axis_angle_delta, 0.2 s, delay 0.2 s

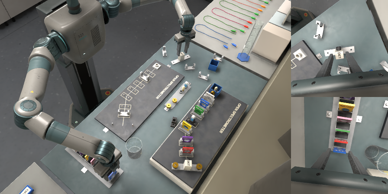R 687 -453 67, 0 0 -100, 0 100 0, 67. L 504 436 60, 0 0 -100, 40 92 0, 48. Base. Camera 1043 -646 1243, -35 45 -82, 78 62 0

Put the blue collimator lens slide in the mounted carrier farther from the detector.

right position: 0.0 0.0 -2.3; rotation: -0.93 -0.35 0.11 0.1
left position: 0.0 0.0 -3.2; rotation: -0.32 -0.95 -0.04 0.1
base: 0.0 0.0 0.0
